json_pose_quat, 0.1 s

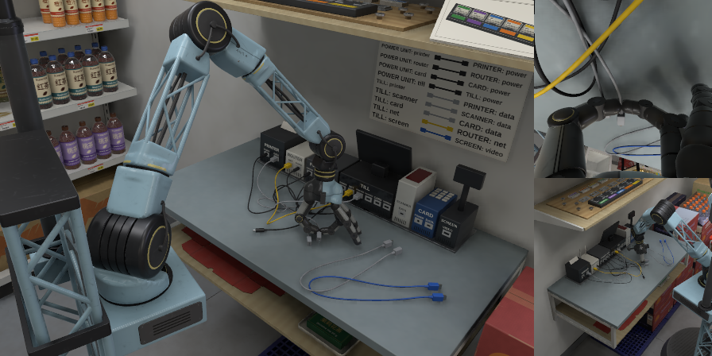R 630 63 20, -10 -14 -98, 78 -63 1, 0, tips 0 -14 157, 30 114 165, 0 7 159, -30 110 169. Base. Camera -126 -818 851, 47 73 -49, 85 -53 2
{"arm": {"position": [0.630, 0.063, 0.020], "rotation": [0.042, 0.900, 0.427, -0.076], "gripper": 0.000, "thumb": [0.000, -0.014, 0.157], "index": [0.030, 0.114, 0.165], "middle": [0.000, 0.007, 0.159], "ring": [-0.030, 0.110, 0.169]}, "base": [0.000, 0.000, 0.000]}

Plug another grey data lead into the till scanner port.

{"arm": {"position": [0.631, 0.063, 0.036], "rotation": [0.041, 0.900, 0.427, -0.077], "thumb": [0.000, -0.010, 0.156], "index": [0.030, 0.106, 0.170], "middle": [0.000, 0.000, 0.156], "ring": [-0.030, 0.102, 0.174]}}
